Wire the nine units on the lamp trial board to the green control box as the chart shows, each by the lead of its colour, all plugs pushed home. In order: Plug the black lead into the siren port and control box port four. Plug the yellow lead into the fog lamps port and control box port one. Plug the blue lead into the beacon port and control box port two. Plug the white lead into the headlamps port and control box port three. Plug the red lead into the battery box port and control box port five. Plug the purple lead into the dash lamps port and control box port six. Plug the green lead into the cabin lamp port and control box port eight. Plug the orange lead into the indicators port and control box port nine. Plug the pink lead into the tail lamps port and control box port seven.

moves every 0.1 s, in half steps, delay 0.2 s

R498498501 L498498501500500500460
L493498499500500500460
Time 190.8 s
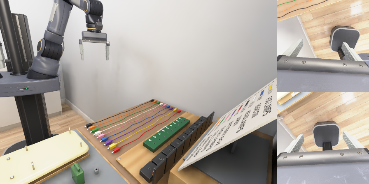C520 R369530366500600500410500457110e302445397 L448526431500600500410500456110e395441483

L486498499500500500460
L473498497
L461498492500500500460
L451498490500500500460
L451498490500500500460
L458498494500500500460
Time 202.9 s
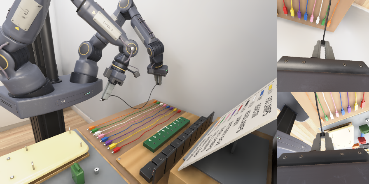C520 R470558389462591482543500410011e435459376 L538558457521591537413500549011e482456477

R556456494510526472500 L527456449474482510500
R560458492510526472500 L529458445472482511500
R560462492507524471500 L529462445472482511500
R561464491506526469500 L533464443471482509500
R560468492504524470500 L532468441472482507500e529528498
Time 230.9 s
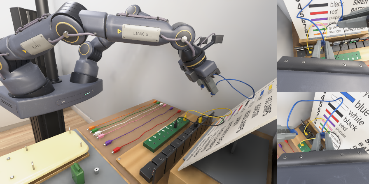C520 R572540368568572513519501402011e453491362 L571540389538572442417500445011e493467470

R467604535 L463604528
R477606524 L474606519
R485600515 L482598510
R489590509 L488588507
R492568502 L492566502
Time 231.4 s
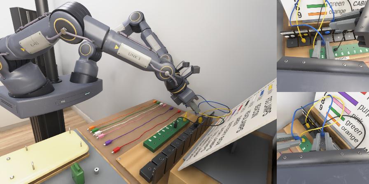C520 R566566378570571512518500402011e453491362 L561566395540571442417500444011e498474476

R496542500 L497544499
R497520499 L498522501
R497506499
hold
hold
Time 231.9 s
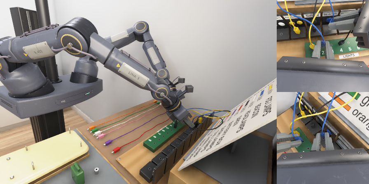C520 R564582379570571512518500402011e456500363 L560582396540571442417500444011e504485476

hold
R498500501 L496500497
R498504501 L496504497
R498506501 L496508497
R497508499 L497510499
R497512499 L497512499
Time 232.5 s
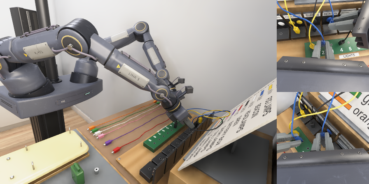C520 R564583379570571512518500402011e456501363 L560582396540571442417500444011e504485476

R497516499 L497516499
R498526501 L497524499
R498530501 L497528499
R498528501 L497526499
L496520497
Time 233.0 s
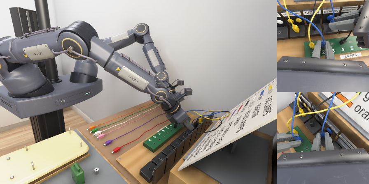C520 R564585379570570512517499402011e457503363 L560585396540570441417501444011e506488476

hold
hold
R498508501 L497508499
R498500501500500504510 L497502499502500504510
R498500501501500502505 L497500499501500502505
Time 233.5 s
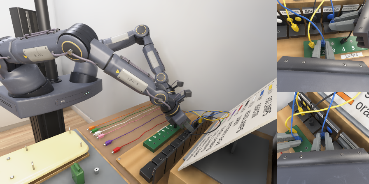C520 R564586379571570512518500402011e457504363 L560586396541570441417500444011e506490477

hold
hold
R496494500
L496496500502500499500
hold
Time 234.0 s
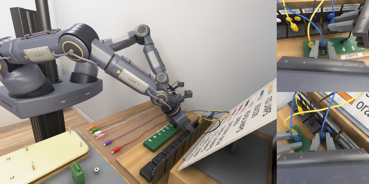C520 R565587379570570513518500402016e457504362 L560586396540570441417500444017e506489476

R492498498 L495496503
R485496497 L492494511
R480488497 L488488516
R476480497 L485482518
R468464495499498503500 L483464523504504503500
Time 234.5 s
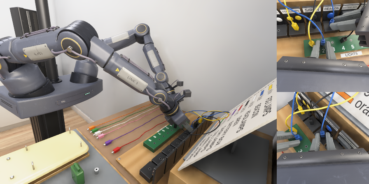C520 R563586379570570513518500402016e456502362 L559586397540571442417500444016e506488477

R455452493498496508500 L481452529507508505500
R446446493496494518500 L484446534514514508500
R441454496496490525500 L488456536520520512500
R442462498495488528500e475464480 L493462536526524513500
R441466496493488529500e478468485 L493466533526526513500
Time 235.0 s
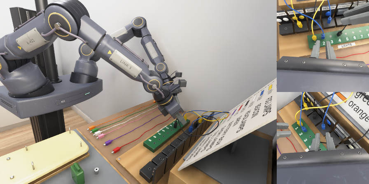C520 R553576378563576513521500402016e451489360 L555576405533576444414500450016e501478482

R440470499491488530500e482472492 L492468532527526512500
R442472498490488528500 L493472533529526511500
R442476498490488528500 L493476533530526509500
R441478496490488528500 L493478533527524508500
R442482498490488528500 L493480533529524507500
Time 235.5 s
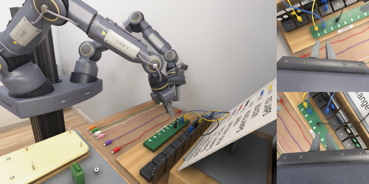C520 R538568377541590513531500405016e445479357 L554568414513591459404500471016e497472481

R440486499489488529500 L493484533528524505500
R440486499489488529500 L492486534530526504500
R439490497488488527500 L491490537530526504500
R439494497488488527500 L492492534530524501500
R439498497487488526500 L492498534530524500500
